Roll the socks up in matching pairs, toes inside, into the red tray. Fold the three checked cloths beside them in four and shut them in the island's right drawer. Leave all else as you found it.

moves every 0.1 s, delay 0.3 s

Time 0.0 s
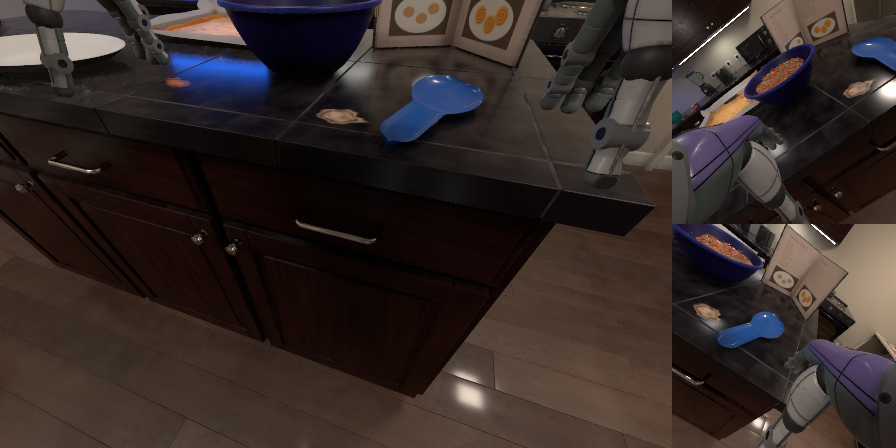C545 R544523298500600500533500594096t515488623i521606624m504606625r487607622e602497245 L441523334500600500467500406096t515512623i521394624m504394625r488393622e385522277 E519544

hold
E509495
E533484
E566468
E600451
E625438
E638431
E637432
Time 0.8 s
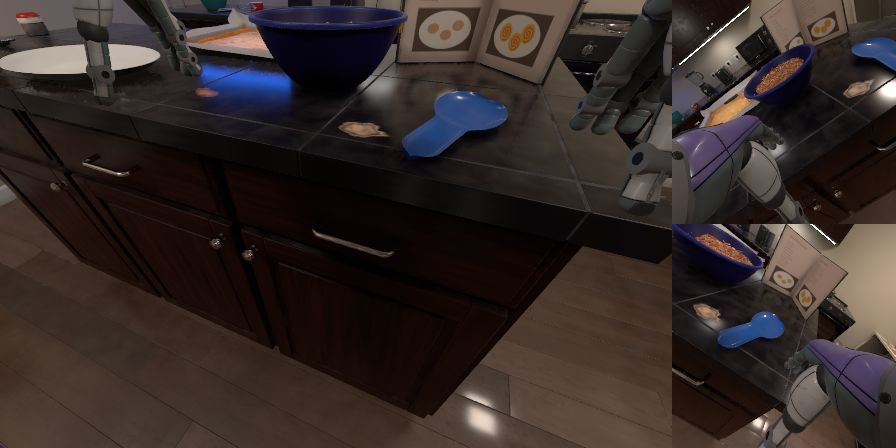C540 R554524290500600500548500588096t515488623i521606624m504606625r487607622e603498228 L458524341500600500452500412096t515512623i521394624m504394625r488393622e394523294 E529540

E620440
E589456
E553474
hold
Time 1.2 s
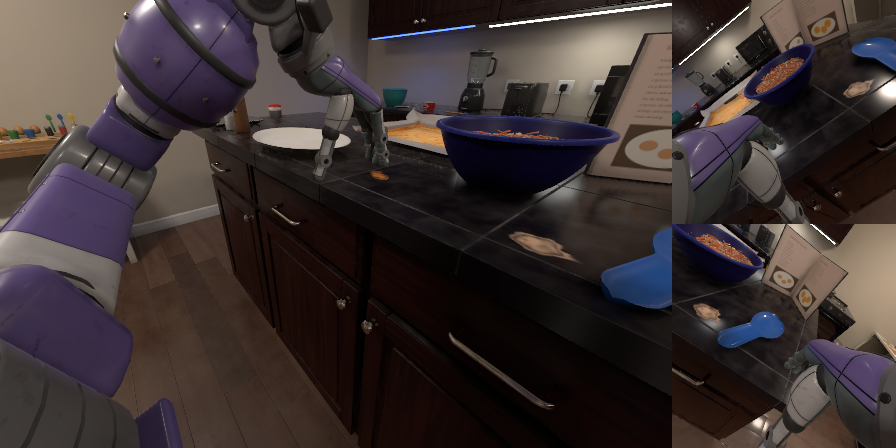C524 R578530250500600500587500549096t515488623i521606624m504606625r487607622e587504172 L523530345500600500413500451096t515512623i521394624m504394625r488393622e445529339 E560524

hold
hold
hold
hold
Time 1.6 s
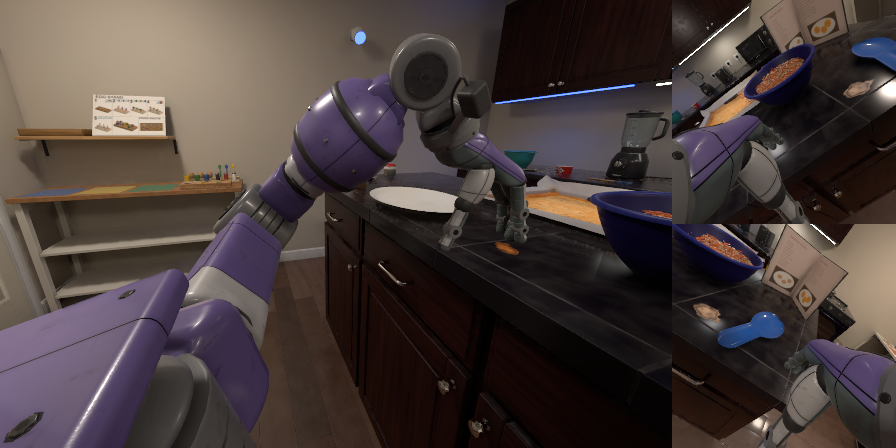C518 R581533231500600500596500527096t515488623i521606624m504606625r487607622e571507153 L551533336500600500404500473096t515512623i521394624m504394625r488393622e473532349 E574517

hold
E497499
E481497
E453493
E420488
E389483
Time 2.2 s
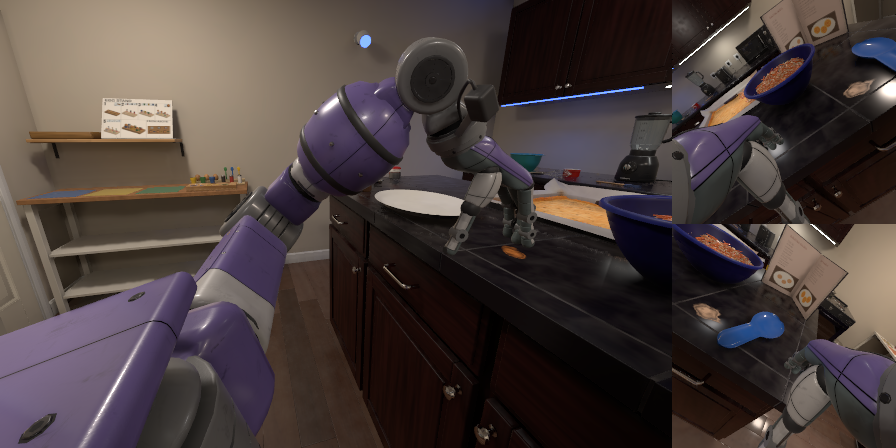C517 R581533232500600500596500528096t515488623i521606624m504606625r487607622e572507154 L550533337500600500404500472096t515512623i521394624m504394625r488393622e471532348 E574517

E364479
E349477
E345476
E350477
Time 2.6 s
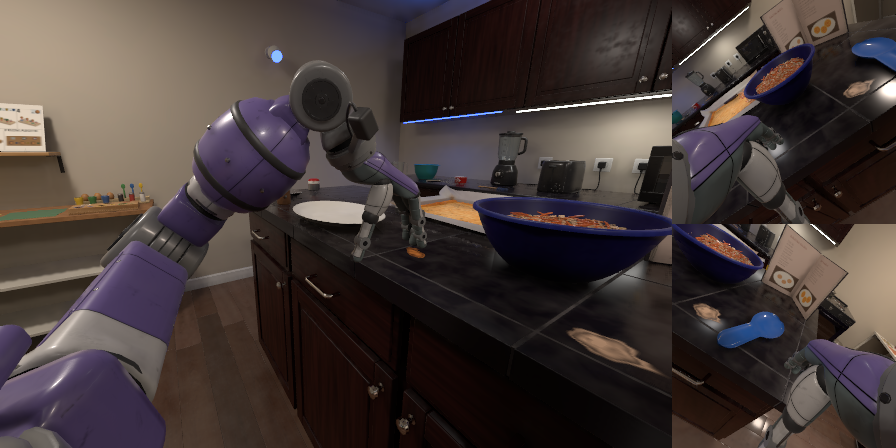C514 R573535263500600500577500563096t515488623i521606624m504606625r487607622e595509188 L503535347500600500423500437096t515512623i521394624m504394625r488393622e426534327 E551514

E368479
E394483
E428489
hold
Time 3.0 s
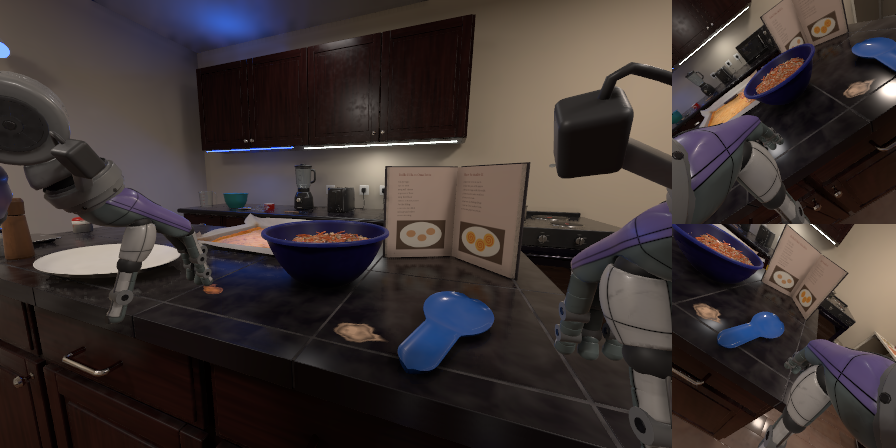C508 R538537299500600500525500597096t515488623i521606624m504606625r487607622e600511251 L432537326500600500475500403096t515512623i521394624m504394625r488393622e381536265 E514508

hold
hold
hold
hold
